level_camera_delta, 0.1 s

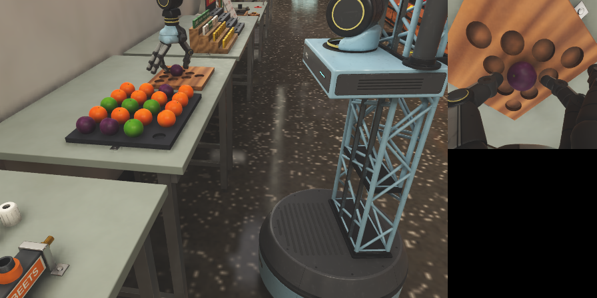R -220 438 1478, 0 100 0, -86 0 -50, 68, tips 0 -47 176, 30 114 166, 0 44 178, -30 112 167. Camera 1318, -1 51 86, 100 2 0

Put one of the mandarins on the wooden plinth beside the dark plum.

R485466475500500500501t500500500i500509493m500501500r500511492
